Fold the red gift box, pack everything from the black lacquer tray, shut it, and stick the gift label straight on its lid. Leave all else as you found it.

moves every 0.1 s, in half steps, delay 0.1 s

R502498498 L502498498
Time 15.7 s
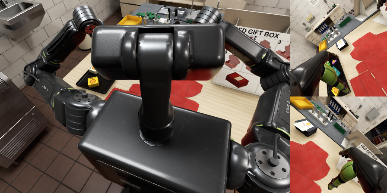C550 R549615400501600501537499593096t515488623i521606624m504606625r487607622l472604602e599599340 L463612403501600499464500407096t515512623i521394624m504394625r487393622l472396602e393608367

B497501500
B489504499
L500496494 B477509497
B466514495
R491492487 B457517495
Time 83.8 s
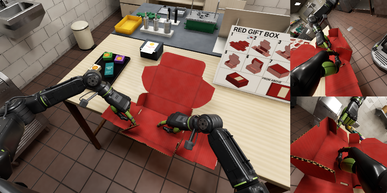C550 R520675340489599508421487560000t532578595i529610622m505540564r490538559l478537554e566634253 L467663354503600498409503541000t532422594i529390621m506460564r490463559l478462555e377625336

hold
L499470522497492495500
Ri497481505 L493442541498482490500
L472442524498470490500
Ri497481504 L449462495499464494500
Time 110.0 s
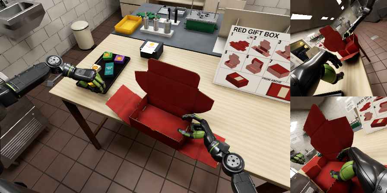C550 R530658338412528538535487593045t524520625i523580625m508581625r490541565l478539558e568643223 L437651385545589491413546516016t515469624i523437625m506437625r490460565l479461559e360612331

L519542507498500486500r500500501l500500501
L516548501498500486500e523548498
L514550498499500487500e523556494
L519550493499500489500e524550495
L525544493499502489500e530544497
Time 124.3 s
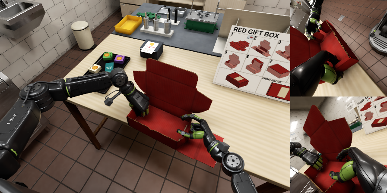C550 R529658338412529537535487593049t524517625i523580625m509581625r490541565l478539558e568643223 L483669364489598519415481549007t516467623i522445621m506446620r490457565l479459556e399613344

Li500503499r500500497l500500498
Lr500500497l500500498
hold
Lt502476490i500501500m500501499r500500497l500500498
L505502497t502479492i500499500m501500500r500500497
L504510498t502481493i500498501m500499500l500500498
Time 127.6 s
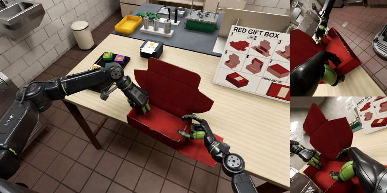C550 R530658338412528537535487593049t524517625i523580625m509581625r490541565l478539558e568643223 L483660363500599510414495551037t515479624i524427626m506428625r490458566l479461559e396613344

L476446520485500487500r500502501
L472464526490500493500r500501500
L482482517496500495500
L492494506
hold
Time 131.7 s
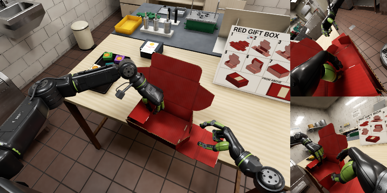C550 R544646322417542537528474592051t515514625i523580625m506580625r490540566l479539559e574631206 L501653355500600501409499541006t516464624i524443626m506442626r490460567l479461560e408610344

hold
Lt499501500
hold
R497500503499500503500t500493500i500507500m500507500 Lt501502501
R492500510497504508500t500483500i500517500m500517500 Lt501503501
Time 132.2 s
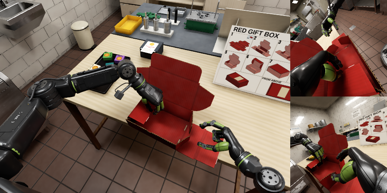C550 R544646321417542537528474592052t515514625i523580625m506580625r490540566l479539559e574630206 L500653355501600501409500541006t515462624i524442626m506441626r490460567l479461560e407610344

R485500520495508513500
R482500524494510516500t500489499
R482500524494510516500 Lt501503501
R480500523494508516500i500501500 Lt501504501
R480500523495508513500
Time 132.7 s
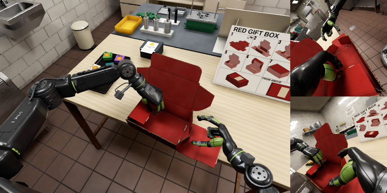C550 R540646327415533541537483591085t515497624i523596625m506597625r490540566l479539559e574632209 L500653355501600501409500541006t515463624i524442626m506441626r490460567l479461560e407610344

R477504522496506511500 Lt501505501
R474504521498504505500
R471504518499502503500
R470502516
R468504517 Lt501505501
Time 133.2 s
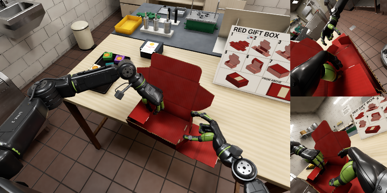C550 R534648333414527543542488590086t515496624i523597625m506597625r490540566l479539559e573634214 L500653355501600501409500541007t515464624i524442626m506441626r490460567l479461560e407610344

R470506516
R475510512
R480514509 Lt501506501
R487520506
R494524501
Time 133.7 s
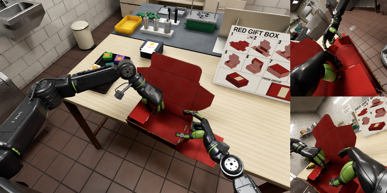C550 R528651336414528543542488590086t515496624i523597625m506597625r490540566l479539559e573636219 L500653355501600501409500541007t515464624i524442626m506441626r490460567l479461560e407610344

R495526498
R497528499r500501501 Lt502504501
R499524503
Rt498500500
R497500499 Lt502502501
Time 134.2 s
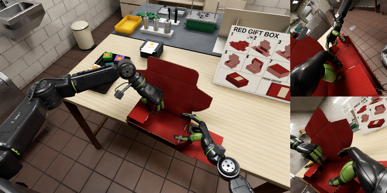C550 R528656337414528543542488590086t516496624i523597625m507597625r490540566l479540559e570641219 L500653355501600501409500541010t515467624i524442626m506441626r490460567l479461560e407610344

Rt498500500
Lt501501501
hold
R497500499t500512500i500489500m499488500 Lt501501501
R498504501 Lt501500501
R498506501t500512500i500489500m500488500 Lt501500500
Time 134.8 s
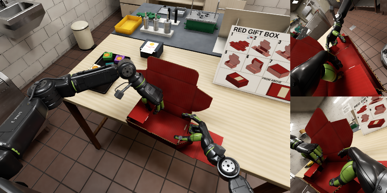C550 R528656337414528543542488590082t515498624i523595626m507596625r490540566l479540559e570641219 L500653355501600501409500541010t515466625i524442626m506441626r490460567l479461560e407610344

R497508499t500505500i500498500m499497500
R497510499t501518499i500492500m499489499r500500497l500500498e499502503
R497512499t502530495i499486499m498483497 Lt501500500
R499516498t501531494i499484498m498481497r500500497l500500497
R497516499t500515496i500490498m498488498r500500497
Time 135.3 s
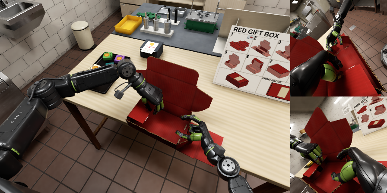C550 R528657337414528544542487590043t517523624i523579626m508582624r490540564l479540558e569642220 L500653355501600501409500541009t515466625i524442626m506441626r490460567l479461560e407610344

R498514501t499495501i501500500m498498500r500500497l501501498 Lt502499500
Rt499485504i501506501m498504502r500500497l501501498
Rt499483504i500508501m498505502r500500497l501501498
R500512500t499486503i500507501m498505502l500500498
Rt499490501m497504501r500501498l500500498 Lt502498500
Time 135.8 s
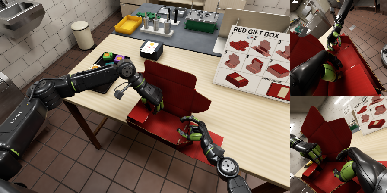C550 R528658337415528544541486590034t516526623i523575625m509576624r490540560l479541555e568643220 L500653355501600502409500541009t515466625i524442626m506441626r490460567l479461560e407610344

Rt499493500i500503500l500500499 Lt502498499
Rt500495500i500502500m497503500r500501501l500500501
Rt500496500i500502500m497503500r500500502l500499502
Rt500497500r500500503l500499503
R501506502490498507500t500497500i500502500m497503500r500500503 Lt502498500
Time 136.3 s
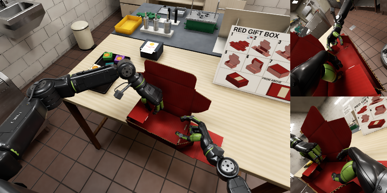C550 R528658337415528544541486590050t515515624i523580625m509579625r490541559l478540554e568644220 L500653355501600502409500541008t515465624i524442626m506441626r490460567l479461560e407610344

R501502502480496514500r500500503l501500502
R501498502472496520500l501500502
R502498504468498521500r500500502
R502500504468498521500t500498500m498503501r499500502l500500502 Lt503498500
R503502503468498521500
